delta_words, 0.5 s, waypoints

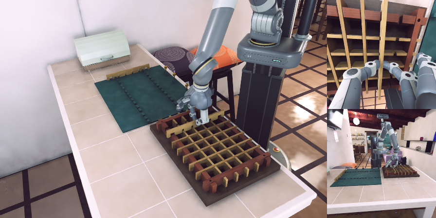R 99 703 898, -6 99 13, -45 -14 88, 1, tips 0 -14 175, 30 101 174, 0 11 178, -30 94 176. Base. Camera 794, -4 58 81, 100 6 0

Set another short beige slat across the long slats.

R left 1 down 13 near 1 tipaway 0 close 1t500518492i500500500m500473485 B500500500
